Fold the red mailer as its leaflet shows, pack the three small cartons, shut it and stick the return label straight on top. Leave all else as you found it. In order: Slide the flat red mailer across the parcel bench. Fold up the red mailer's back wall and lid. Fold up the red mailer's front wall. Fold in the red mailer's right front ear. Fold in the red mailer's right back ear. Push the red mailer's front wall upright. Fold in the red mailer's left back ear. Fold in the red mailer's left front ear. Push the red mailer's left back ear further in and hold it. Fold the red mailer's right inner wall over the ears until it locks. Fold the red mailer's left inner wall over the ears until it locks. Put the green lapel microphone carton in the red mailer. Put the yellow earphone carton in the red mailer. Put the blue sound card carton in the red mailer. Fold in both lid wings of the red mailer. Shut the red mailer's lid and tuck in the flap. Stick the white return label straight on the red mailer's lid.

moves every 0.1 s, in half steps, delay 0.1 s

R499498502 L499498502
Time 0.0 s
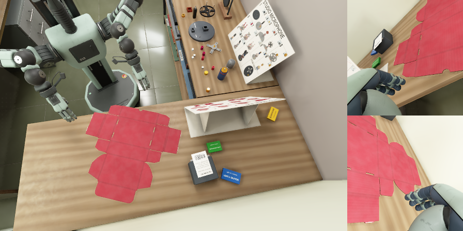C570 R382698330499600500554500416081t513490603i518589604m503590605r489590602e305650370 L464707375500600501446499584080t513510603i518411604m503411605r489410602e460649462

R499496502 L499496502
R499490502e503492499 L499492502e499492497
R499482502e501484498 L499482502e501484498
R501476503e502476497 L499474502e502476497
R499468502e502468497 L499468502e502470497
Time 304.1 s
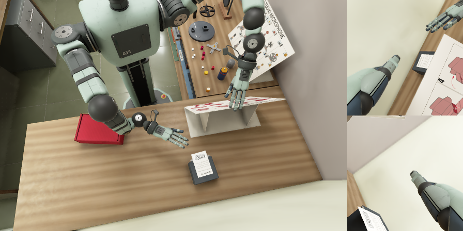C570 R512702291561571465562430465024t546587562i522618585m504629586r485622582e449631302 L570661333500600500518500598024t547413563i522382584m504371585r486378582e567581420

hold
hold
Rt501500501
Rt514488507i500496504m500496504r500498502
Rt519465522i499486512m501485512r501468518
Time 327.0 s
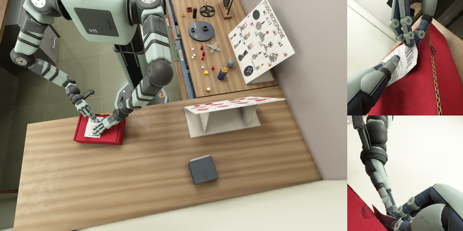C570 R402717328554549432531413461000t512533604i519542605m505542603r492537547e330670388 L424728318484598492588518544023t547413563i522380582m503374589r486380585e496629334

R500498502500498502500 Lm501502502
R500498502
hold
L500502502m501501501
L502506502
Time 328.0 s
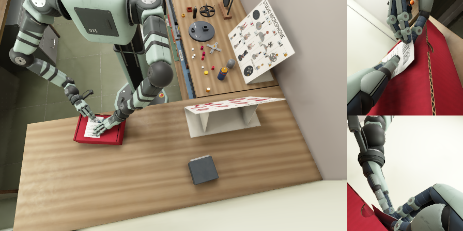C570 R402717328555550433532413461000t512533604i519542605m505542603r492537547e330669388 L424730318483598491588519544026t547413563i522379581m504370584r486379583e496631335

hold
Lm499504505
Li500501502r499500499
Lm499505506r498500499
Rt501506498i500496498 Li500502503m499506507r498500499
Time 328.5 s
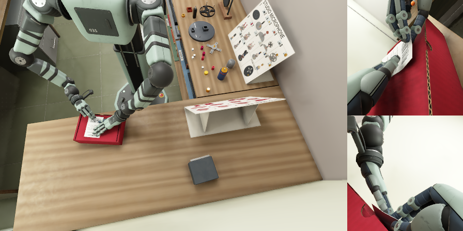C570 R402717328555550433532413461000t512533604i519542605m505542603r492537547e330669388 L424730318482598491588520543027t547413563i522378580m504369583r486378582e496632335

R502496500t500502500i500499500m500499500 L502512502i500501501r498501498
R502492500t500499500i499500500m500501500 Li500502502m499507508
R500492502i499500500 Lr499502500
R500492502t500500499i499501499m500502500 Li501503503m499508509r499502499
R500492502t500501499i501505501m500502500 Li501501501m498508509r500501500
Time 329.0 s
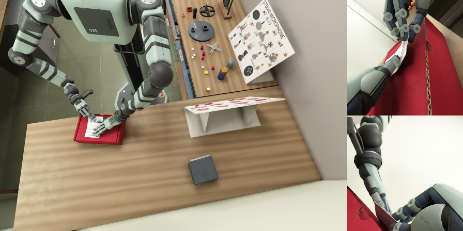C570 R402716328555550433532413461000t512529605i519541605m505543603r492537547e329668388 L424731318481598491588521543026t547413563i522379581m504369583r484378580e496632335

R500492502t501499499i500506500m500504500 Li501502502m498508509r500501501
Rt501496499i501513499m500508501r500499502 L504512503i501501501r501499501
Rt502493500i501513500m500509502r500498505 Li501502502r501500503
Rt502494500i501509500r500498506 Li501501501
Rt502495500i500503500m500504501r500499505 Li500502501m497508508r501501502
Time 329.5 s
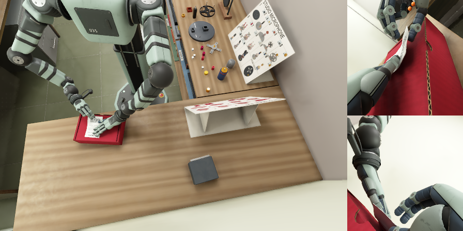C570 R402715327555550433532413461017t511523604i520554605m505551605r492535550e329668388 L424731318481598491588521543026t547413563i523379581m505370584r485378580e496632335

Rt502497499r500499504 Li500501500
Li500502501m497509508
R499500508t501501500 Li501501499m497510509r501501502
R502500512t499504501 Li501500498m497510510
R502500516 Li501499497m497508509
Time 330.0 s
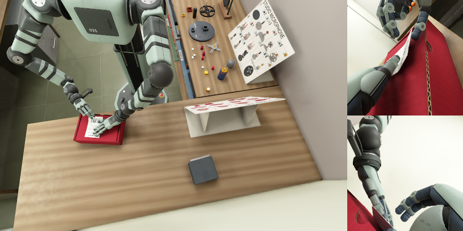C570 R402715329555550433532413461021t513520604i519555605m505554605r492534555e328668388 L423731318481598491588521543025t547413563i522380582m504370584r485378581e496632335

R503500520 Li501499496
R502498528 Lm497510510r500501501
R503496538 Li501498495m497511511
R505494556e486504528 Li500500499
R499490567e478504545 Li500499500m497512512r500502503
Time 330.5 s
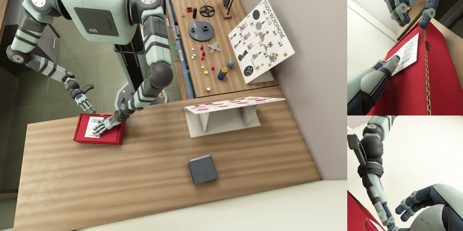C570 R403714337555550433532413461018t512524605i519555605m505554605r492534555e327668390 L424731318481598490588521543026t547413563i523378577m504370583r485377581e496632335

R465480559e462480549
R431468543e450452547 Li500500502m498513512
R414464534e448440547 Li499502503m498513513r501504504
R417468531 Li499502503r501505505
R452480520 Lm498513513r501504504
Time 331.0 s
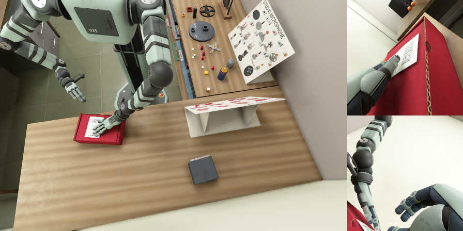C570 R388708350554550433532414461018t512524605i519555605m505554605r492534555e316660403 L423731318481598490588521543026t547413563i523378580m503370584r485378582e496632335

R485492508 Li500501501r501502502
Lm498513512
Lr501501501
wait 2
Rt504502500i501504501m500501500
Rt523512497i502520501m501510503r500499506
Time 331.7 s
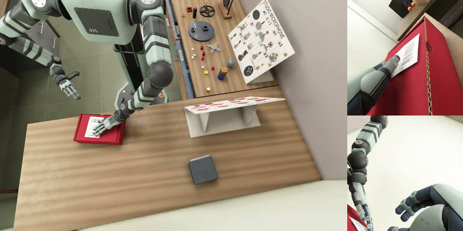C570 R384706352555550433532413461018t512524605i519555605m505554605r492534555e313655407 L423730318481598490588521543025t547413563i522379581m503371585r485378582e496632335

Rt539527487i503544493m501537503r499507528 Lm498514512
Rt539541473i502552483m499561490r496541545
Rt518548464i501544477m498558481r494579527
Rt498540468i500524483r495578501 Lm498514513
Rt489525480i500511490
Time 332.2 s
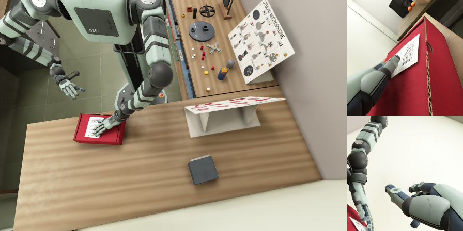C570 R384706352555550433532413461035t558562582i523609592m505611601r489569602e313655407 L423730318481598490588521543025t547413563i522379581m504371585r485378582e496632335

Rt492510492i500505495m500508492 Lm498515513
Rt495504498r500507494 Lm498514513
R497504494507498505500r500505496
R490510483516494516500t498501500r500503497 Lm498515514
R483514476521490523500 Lm498514514
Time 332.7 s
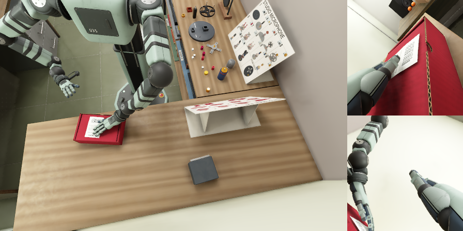C570 R383706351554552434533415460025t548587562i523621581m504628586r486621583e312654407 L423730318481598490588521543025t547413563i522379581m504371585r485378582e496632335

R483516476523488525500 Lm498515514
R483518476523488525500
R483518476523490525500 Lm498513512
R483516476523490525500 Lm498513512
R485516476523488525500 Lm498514512
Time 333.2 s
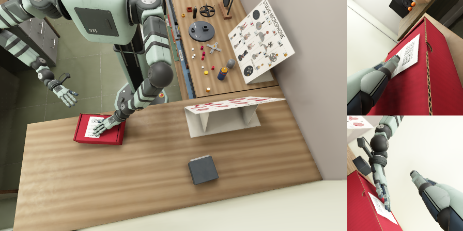C570 R378712345545576453555435449025t547587562i523621581m504629586r485621582e308641408 L423730318481598490588521543025t547413563i522380581m504371586r485378582e496632335

R485518476524488527500
R485518476524488527500 Lm499515513
R485518476525488525500
R487520476523490525500
R494528471521490523500
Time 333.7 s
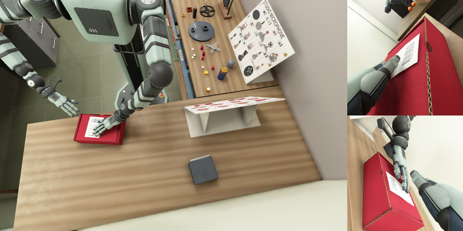C570 R373717339529593476574462444025t547587562i523621581m504629586r485621582e308634403 L423730318481598490588521543025t547413563i522380581m504371585r485378582e496632335

R503542463519492522500e527502428
R510544466512494515500e530514434
R508536485505498507500e519518463
R504526497
R501522504500500500500 Lm498515513r500501501
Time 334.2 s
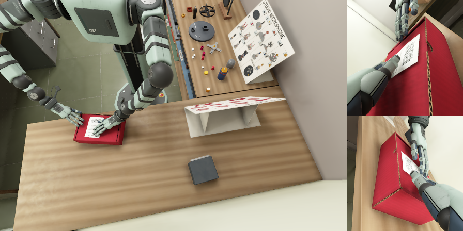C570 R372728332514599490582483445025t547587562i523621581m504629585r485621582e314636388 L423730318481598490588521543025t547413563i522380581m504371585r486378582e496632335

R501516504
Ri500500499m500498503 Lr500501501
Lm498515514r500501501
Ri500499501m500496505r500498502
Rm500497504r500498503 Lm498515514
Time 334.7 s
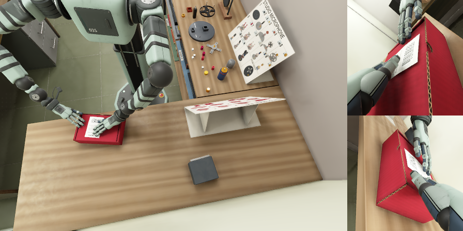C570 R372730332516598489582481446027t547587562i523621580m504632582r485623580e314637388 L423730318481598490588521543025t547413563i522380581m504371585r485379582e496632335

Ri500499502 L507512505r500501502
Ri500498502m500497504r500497503 L507508507
Rm500496505r500496504 L506506513
Ri500498502 L507508519m500514513r500500501
Rm500496505r500497503 L507510521r500500499e500502500
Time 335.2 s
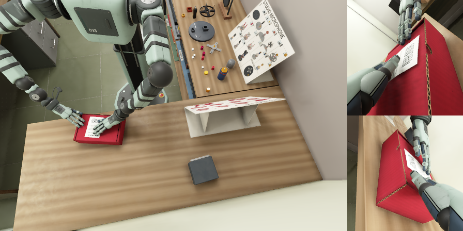C570 R372730332516598489582480446026t547587562i523621581m504631583r485623581e314637388 L423730319482598490588521543024t547413563i522380581m501372587r485379583e496632335

Ri499498503
R501508504m500496504 Lm503513512
Rr500497504 Lr500499498
Rm499495504 Lm504513512
Ri499499501m499493506r499497504 L509510523r501498497
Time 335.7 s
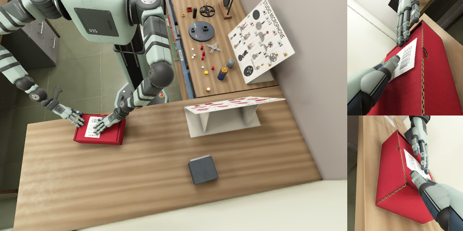C570 R372730332517598488582480446026t547587562i523621581m504631583r485622581e314637388 L423730321482598490587520544024t547413563i522380581m499372587r485380584e497632335

Rm499494506 L512510547m505513511
Rm499491509r499497503 L510510563r501498496
Rm499492508r499498502 L507510568m506513511r500498496
Rm500492508r499497502 L489510556m506511510r500500499
Ri500499501m500492508r500497503 L464510531m507511510
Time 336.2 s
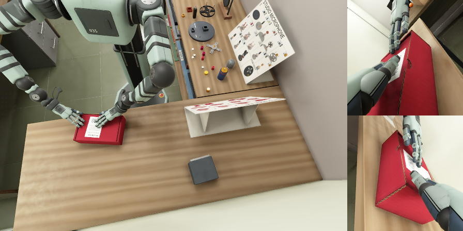C570 R373730332517598488582480446025t547587562i522620581m503629584r485622582e314637388 L424730331482598491587520544024t547413563i522380581m500373587r486379584e498633335

Rm500492508 L454510502
Rm500492508r500496504 L468510470m508510509r499498497e473500497
Rm500492509r500497504 L485510447m506510508
L496510436m502509507
R499510504m500492509r500497503 L504510437m497507507r499497496
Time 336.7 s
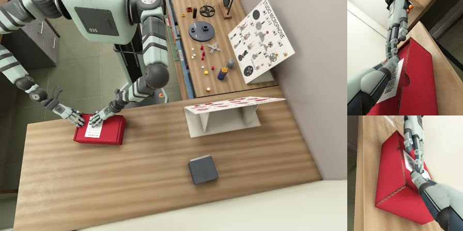C570 R373729332516598488582480446025t547587562i522620582m503629584r485621582e314637388 L416730329481598491588521543023t547413563i522380581m511375589r486381585e492634334

Rm500493508r500497503 L515510442m494508508r499497496
Rm500492508 L526510464m493508508r499497495
Rm500493508r501498502 L533510506i499500501m492507508r499498496
L531510538m491507508r499498495
Rm500492509 L520510558m493508508
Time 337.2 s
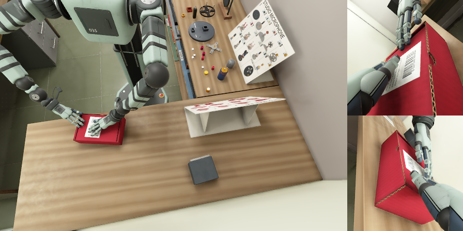C570 R373730331517598488582479446025t547587562i522620582m504630585r485621582e314637388 L419730319482598491588520543024t547413563i523379581m510372586r485379583e493632334

L513508567i500500499m496509509r500498496
L509508569i500499498r500500501e504510501
Ri501500500 L507502556r500502503e504510501
Rr499498503 L506492531i500499499m502509509r500502504
L506490513i500499498m503508508
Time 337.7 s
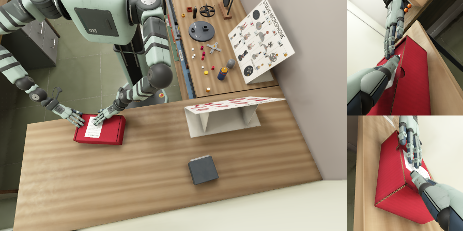C570 R373730331517598488582479446025t547587562i523620582m504630585r486621582e314637388 L421730334483598491588519544024t547413563i522380583m499372586r485377580e496634335

Ri499500500 Lm503507506
Rr499499502 Li500498497m504505505r501500500
Li500498497m504504504
Rm499491508 Lm504504503
R501504504 L506482487m504501501r500500499
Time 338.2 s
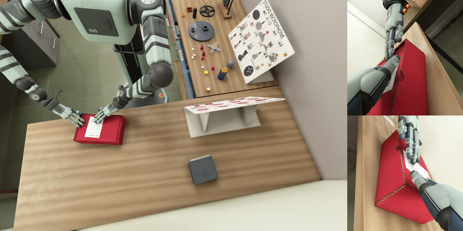C570 R373730331517598488582479446025t547587562i522620581m504630585r485622582e314637388 L422728335484598492588518544022t547413563i522381583m502376591r485378582e496632335

R501492506 L515450460m504500500
R491468511m499492508r500499501 L535434441m501496497r499500500
R474438520m500492507r500501499 L561444440m499495495r500501500
R467430525m500500501r500503496 L573462454m498496495
R465446527m501505495 L569474469
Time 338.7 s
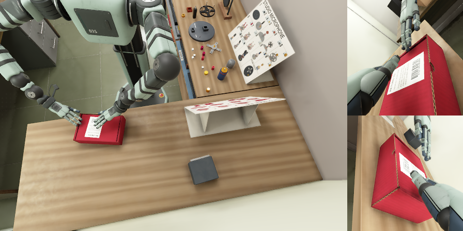C570 R370723333515598490582482445021t547587562i522620581m503621593r485619585e311632393 L429718324485599492588517544023t547413563i522381583m505373588r485380585e504620336

R467464527m501506494 L560482478r499496495
R465472525m500506494 L556484479e545486520
R465474523 L556484481
R465474523m500502498 L559484486r500497496
R467474525 L561484492
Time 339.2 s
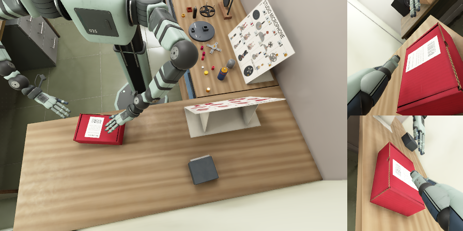C570 R360712340514598490582482445025t547587562i522620581m503629586r485620584e307627408 L446712317484598492588517544023t547413563i522381583m504374589r485381585e517613342

R465474527 L561484492r500501500
R473480522 L548486494r500498497
R489490509 L524494497
hold
hold
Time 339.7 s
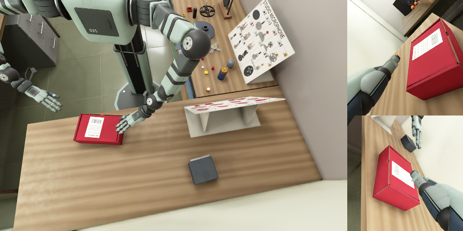C570 R352706345514598490582482445025t547587562i522620581m504629585r485620584e306628418 L458708315484598492588518544023t547413563i522381583m504374589r486382586e526610348

hold
hold
hold
R501496504 L501498504
hold
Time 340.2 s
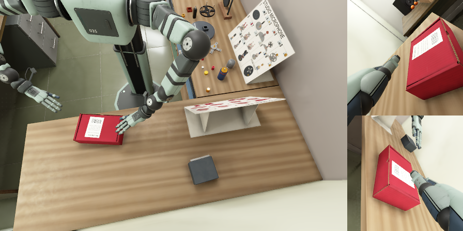C570 R352707345514598490582483445025t547587562i522620581m504629585r485620584e306628418 L458709315484598492588517544023t547413563i522381583m504374589r486381586e526610348

hold
hold
hold
hold
hold
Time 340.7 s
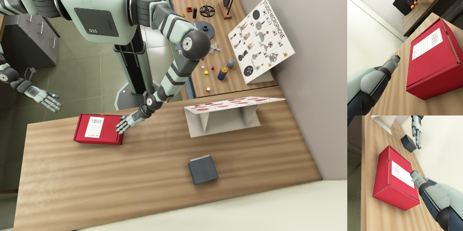C570 R352706345514598490582483445025t547587562i522620581m504629585r485620584e306628418 L458709315484598493588517544023t547413563i522381583m504374589r486381586e526610348

hold
hold
hold
hold
hold
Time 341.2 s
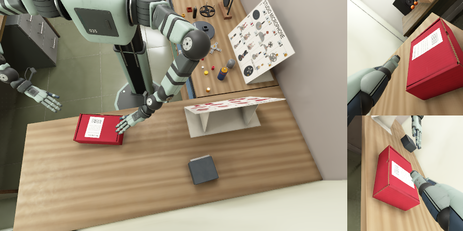C570 R352706345514598490582483445025t547587562i522620581m504629585r485620584e306628418 L458708315484598493588517544023t547413563i522381583m504374589r486381586e526610348

done
